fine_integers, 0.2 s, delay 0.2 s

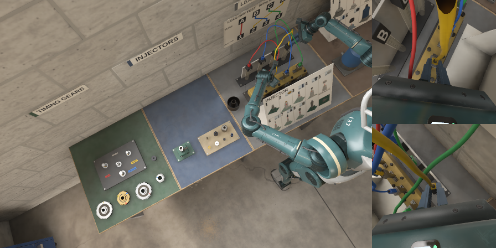R 677 -125 196, 24 47 -85, 88 -47 -2, 14. L 546 70 141, 12 -50 -86, -97 -25 1, 14. Base. Camera 91 653 1535, 31 -1 -95, -44 -88 -14
67660,-12470,19587,-23813,-14173,-6597,1357,54601,7037,14063,21780,-16744,5887,1357,0,0,0

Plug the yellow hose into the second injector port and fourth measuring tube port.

67665,-12371,19489,-23821,-14176,-6585,2957,54605,7139,13963,21764,-16734,5905,2957,-4,22,1
